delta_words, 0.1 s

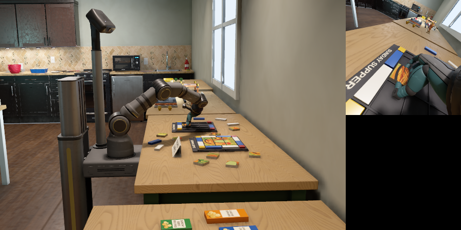R 73 464 2047, -37 93 1, 2 0 100, 28, tips 13 12 91, 13 68 92, 5 38 53. Base. Camera 476, 0 19 98, 100 1 0

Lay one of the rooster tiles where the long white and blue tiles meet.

R up 2 open 1t499499500i500501500m500500500 B500500500
